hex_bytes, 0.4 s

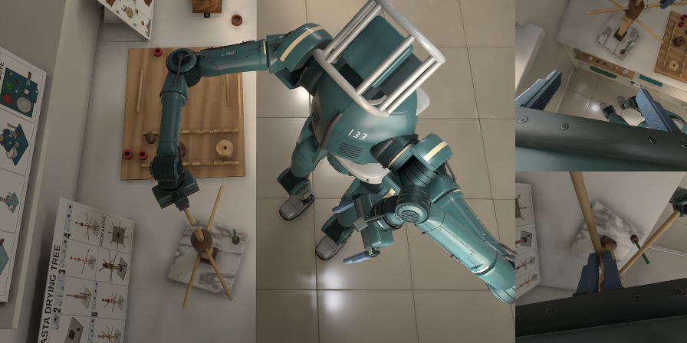R -197 1364 416, 8 99 -15, 88 0 48, 9. L 209 1140 278, -52 85 -9, -15 1 99, 110. Base. Camera 1614, 1 94 35, 100 -1 0

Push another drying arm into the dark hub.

76180D828800826821FFF800800800800800800000800800800
